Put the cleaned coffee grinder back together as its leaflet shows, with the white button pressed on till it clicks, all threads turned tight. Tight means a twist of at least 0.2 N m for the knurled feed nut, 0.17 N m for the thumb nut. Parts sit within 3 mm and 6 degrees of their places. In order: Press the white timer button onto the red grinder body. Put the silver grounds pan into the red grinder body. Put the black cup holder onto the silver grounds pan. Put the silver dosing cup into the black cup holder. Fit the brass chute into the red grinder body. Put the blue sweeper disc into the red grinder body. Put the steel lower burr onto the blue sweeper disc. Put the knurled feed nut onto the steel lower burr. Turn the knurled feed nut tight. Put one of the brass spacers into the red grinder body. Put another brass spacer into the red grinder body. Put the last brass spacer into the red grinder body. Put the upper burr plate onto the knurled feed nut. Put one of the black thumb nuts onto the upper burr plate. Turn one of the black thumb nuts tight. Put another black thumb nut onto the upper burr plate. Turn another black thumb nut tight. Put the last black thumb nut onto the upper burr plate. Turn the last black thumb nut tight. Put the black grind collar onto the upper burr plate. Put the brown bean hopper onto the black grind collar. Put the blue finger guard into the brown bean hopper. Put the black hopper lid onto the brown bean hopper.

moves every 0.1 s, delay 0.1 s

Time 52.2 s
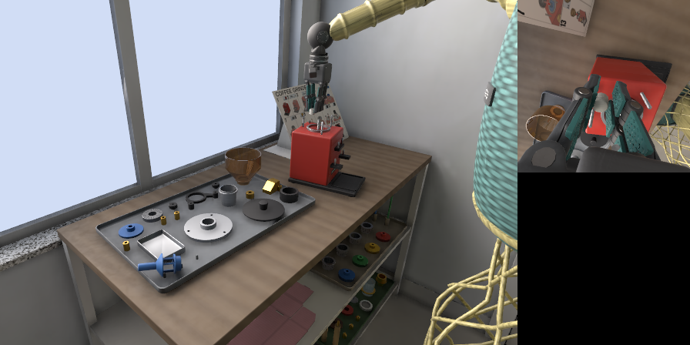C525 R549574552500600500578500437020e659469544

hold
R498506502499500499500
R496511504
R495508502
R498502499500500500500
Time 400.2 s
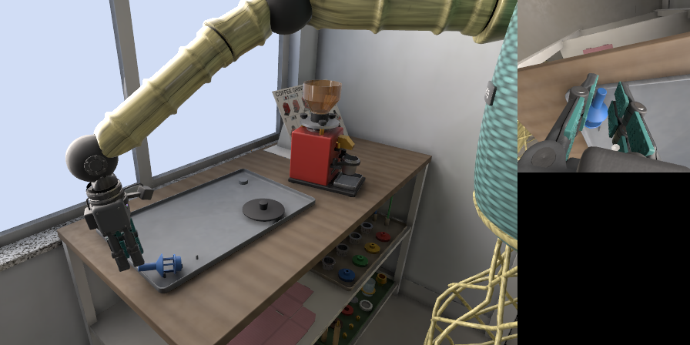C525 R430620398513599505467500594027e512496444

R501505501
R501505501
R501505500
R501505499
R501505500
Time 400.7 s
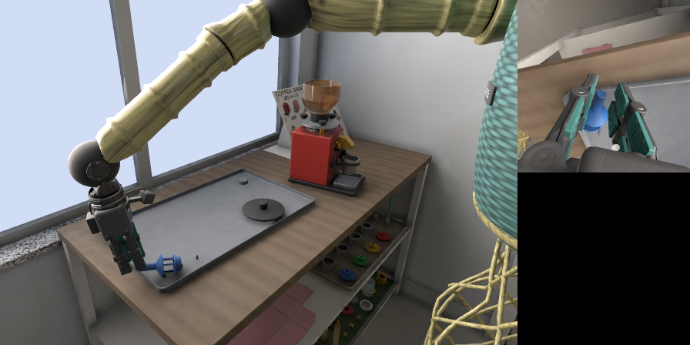C525 R431622399513599505467500594027e511498443

R500505500
R500505500
R501506500e500505503
R501506501e501505505
R501505500
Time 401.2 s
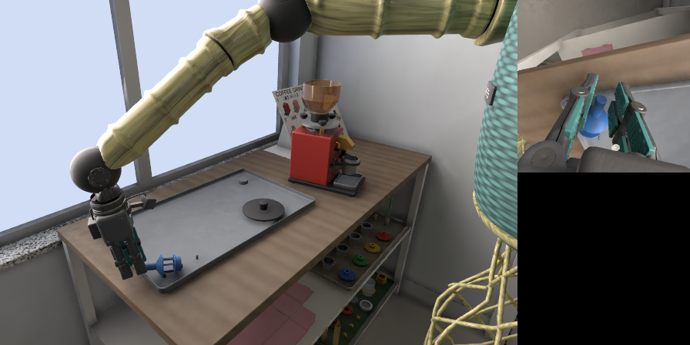C525 R431625398513599505467499594027e511501443

R501505499
R501504500
R501503500
hold
R500499500500500500481
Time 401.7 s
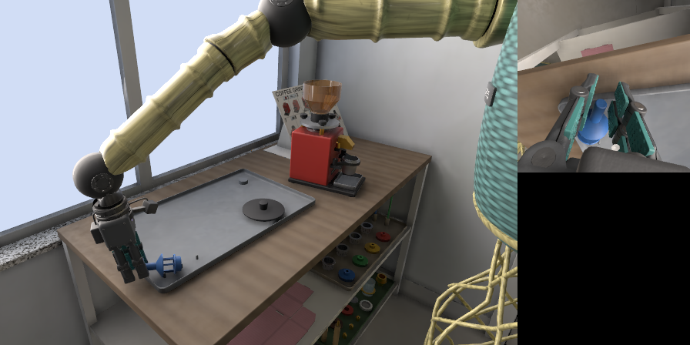C525 R432628399513599505467499594027e511503443

hold
hold
R500500500
hold
hold
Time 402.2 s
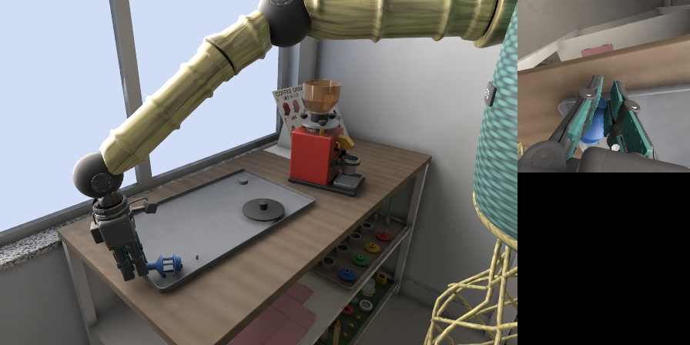C525 R432628399513599505467500594014e511503443

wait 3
R501500500
hold
hold
R500487500
R501474500
R501467500
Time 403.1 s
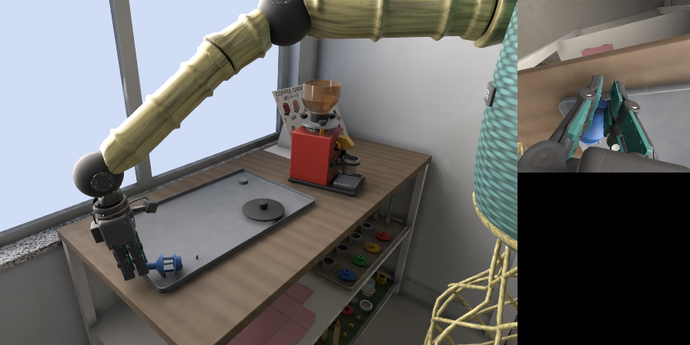C525 R432626399513599505467499594014e511501444

R501466499e503476508
R499466500
R500467502499501500500
R499470505498504504500
R499474510497507508500
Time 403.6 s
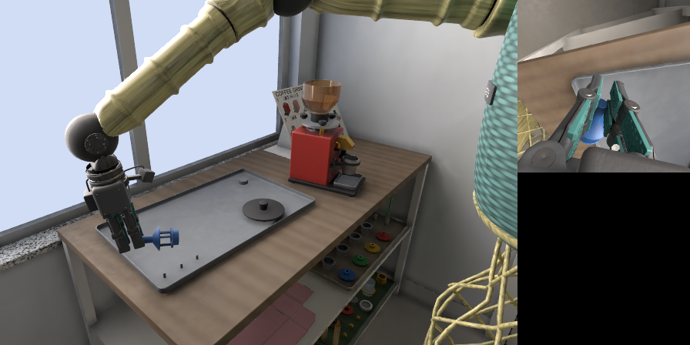C525 R432608399513599505468500595014e513486448

R499484515497509511500e511475526
R497493517497510514500e512477525
R497498518497511515500e510476517
R497498518497512515500
R498499518498512515500
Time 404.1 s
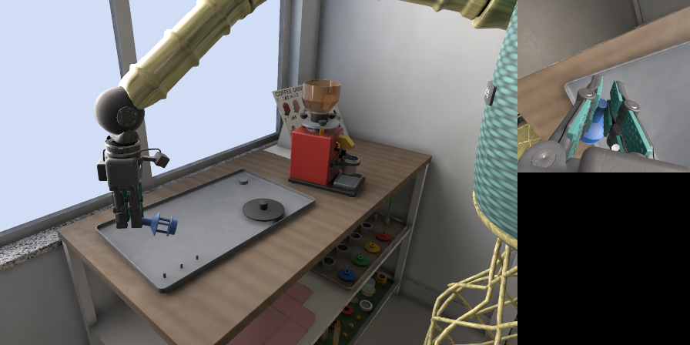C525 R431600406493600500483499598014e518471459

R498499519499512515500
R497499519500511515500
R497498517501511514500
R498498514501509511500
R498498510502507509500e498481453
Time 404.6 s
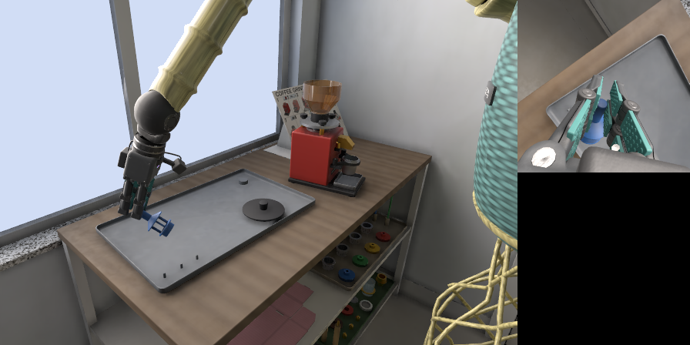C525 R429600417463593502507500600014e521454449

R498499509502506507500e498488459
R499499510501506507500e499492469
R500499510502506507500e500499498
R499500511502507508500e501507527
R498500513502508510500e502514544
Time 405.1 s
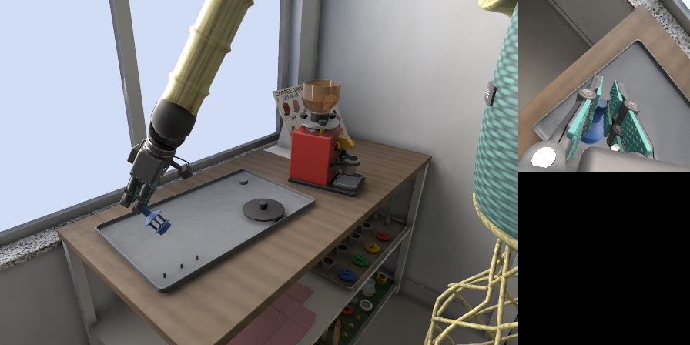C525 R428600423451587510519499598014e520448434

R498500514503509512500e502519547
R497498517504510514500e501520538
R497498518504511514500
R497499518505512515500
R498499519507512515500
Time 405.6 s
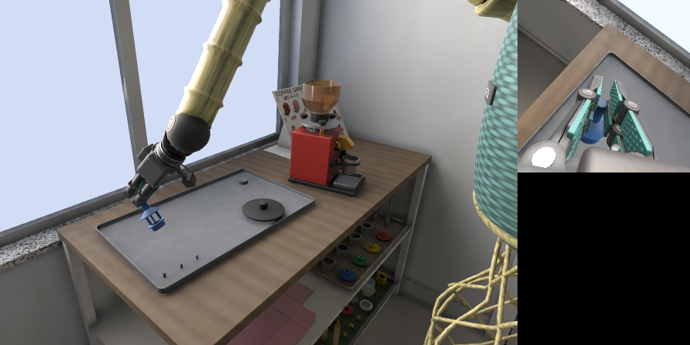C525 R427599431437573525536500593014e521457453

R499499519507512514500
R498499519508512513500
R499499519509512513500
R499499519509513513500
R499501519510513512500
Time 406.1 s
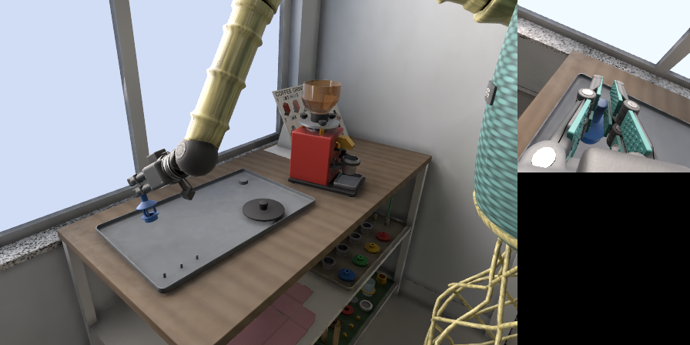C525 R426599442429551548556500583014e518467453

R499507518510512510500
R499515517509510509500
R499522511507507507500
R500525505504504503500
R501519500
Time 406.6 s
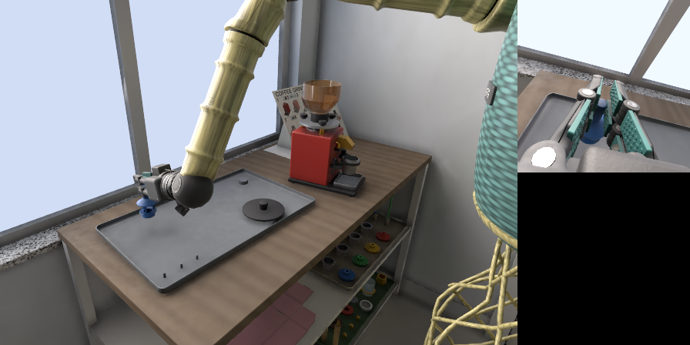C525 R425603451432530567570500571014e513483446

R501508500
hold
hold
hold
R500502500
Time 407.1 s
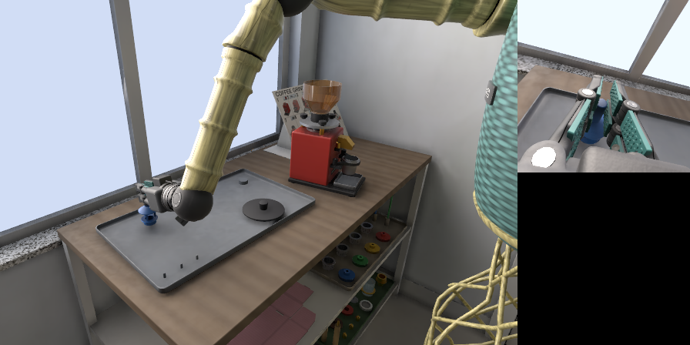C525 R425609451433528569572500570014e512488445

R501503500
R501503500
R500503500
R500503500
R500503499
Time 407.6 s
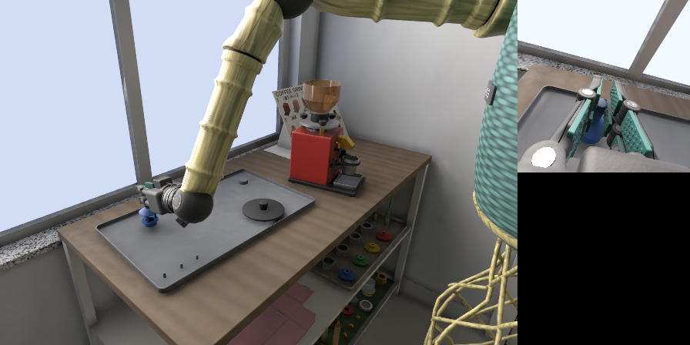C525 R425611451433528569572500570014e512489444

R500504499
R500504500
R500503500
R500503500
R500500500
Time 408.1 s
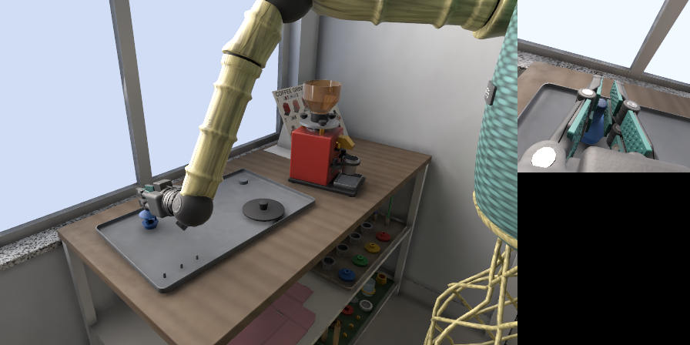C525 R425613451433528569572500569014e512491444

hold
hold
hold
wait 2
R500500499500500500514
hold
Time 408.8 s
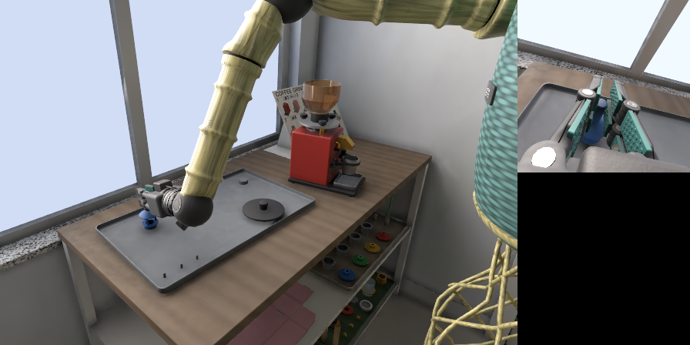C525 R425613451433528569572500570014e512491444

R501499500
hold
R500499500
hold
hold
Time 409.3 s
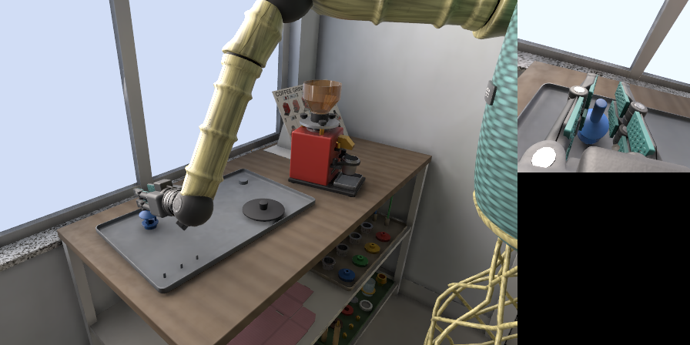C525 R425613451433528569572500570028e512491444

R503498497
R507495493e501496504
R510492489e503497513
R511491489e503496512
R511492490e502493505
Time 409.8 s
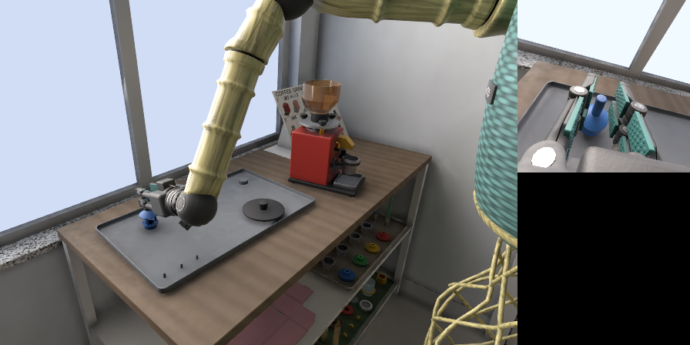C525 R428611448433528569572500570028e512490447

R509492490
R506494493
hold
hold
hold
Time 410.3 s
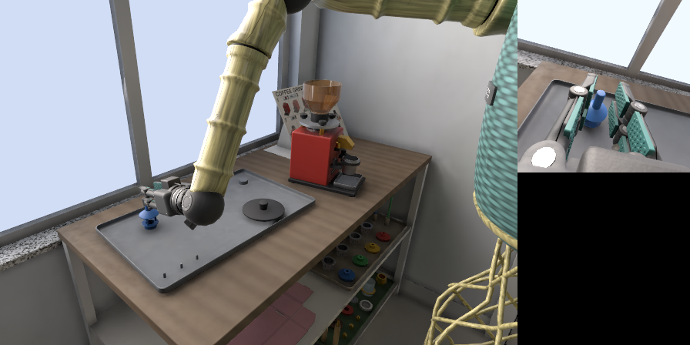C525 R432607444433528569572500570028e513487447

hold
R499493500498499498500
R498488502495499496500
R497491504492498492500
R496497504490496489500
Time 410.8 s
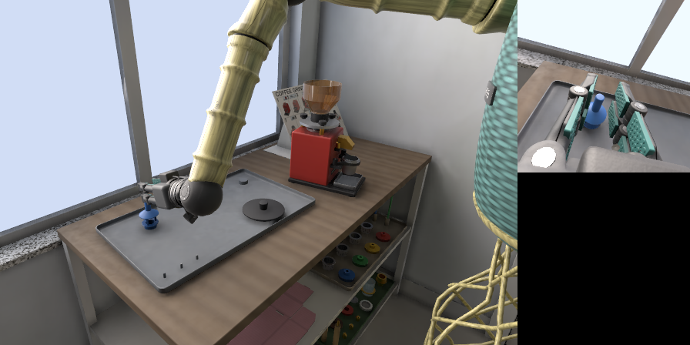C525 R431605445434534567571500570028e514483449

R495499505488496487500
R495500504488496486500
R495500504488496487500
R496499504488496487500
R496500504488496486500e511490523
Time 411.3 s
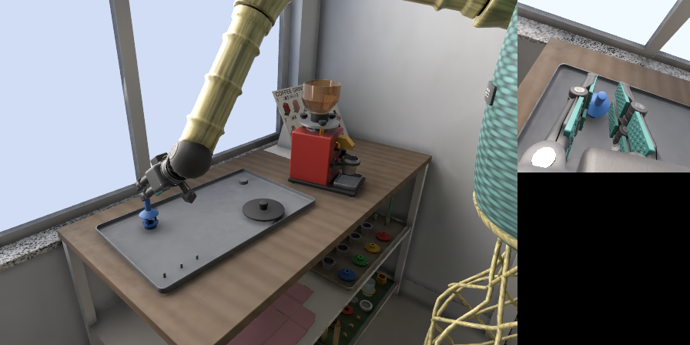C525 R429605447441562552566500575028e519473461

R496500505488496486500
R496500505488496486500
R496499504489496485497
R496499504489496485500
R495499503489496486500
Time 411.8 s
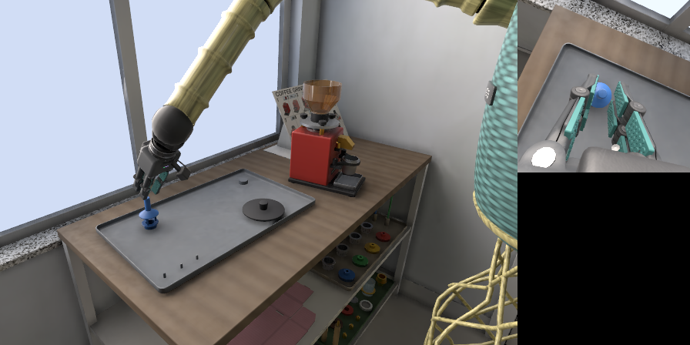C525 R426604450458585532560499580025e524469471

R496500504490496486500e507518523
R496500505490496485500
R496500505490496485500
R496500504490496485500
R497500504491496485500
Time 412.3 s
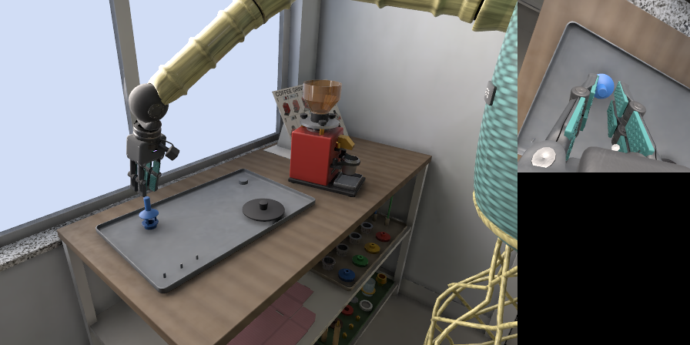C525 R424604452481598512553500585025e527478481

R497501503492496486500
R497507503494497490500
R498511502497498494500
R499508501
R500503499500500500500
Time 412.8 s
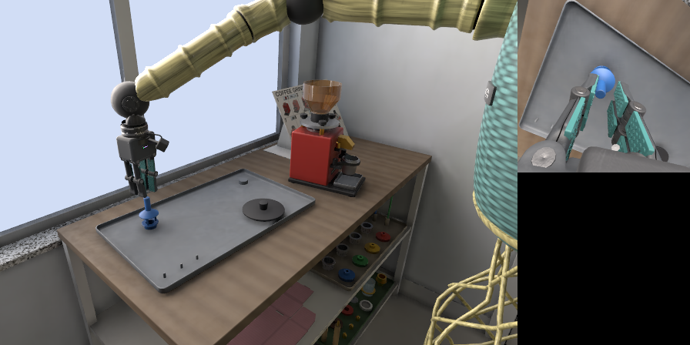C525 R422607453500600500548500588025e525492481

hold
hold
hold
R501500499e502504504
R503501498e501502503
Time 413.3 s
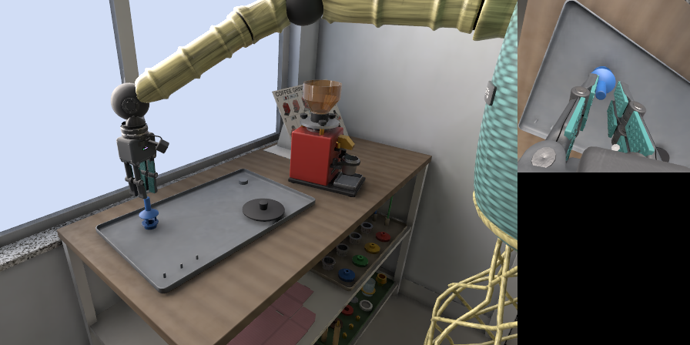C525 R422607453500600500549500587025e525493481

R504502497
R503502497
R503504497
R502504498
R501504499
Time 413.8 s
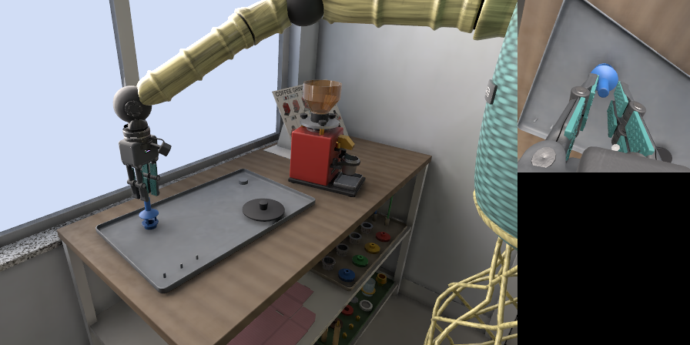C525 R424609452500600500549500587025e526493482

R500504500
R500505500
R500505499
R500505499
R500505500
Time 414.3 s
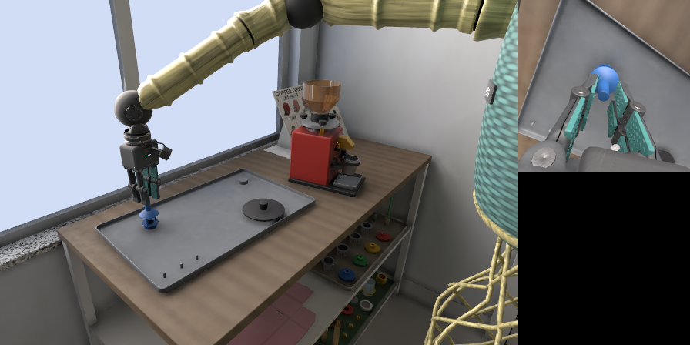C525 R424611452500600500549500587025e525495482

R500505500
R500505500
R501505500
R501505500
R500504500
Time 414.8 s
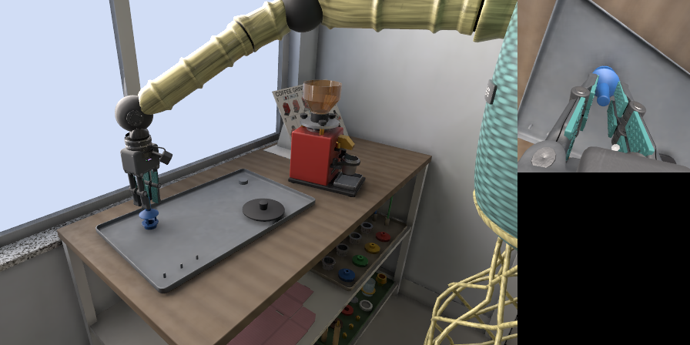C525 R424614452500600500549500587025e525497481

R500504500
hold
R500501500
R500500500500500500475
hold
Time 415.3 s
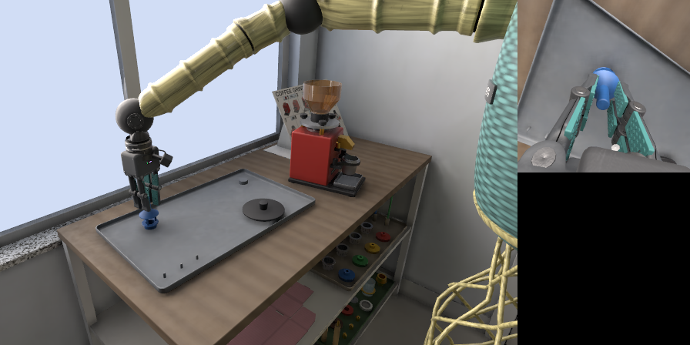C525 R424616452500600500549500587025e525498480

hold
hold
hold
hold
R502490501e504494506
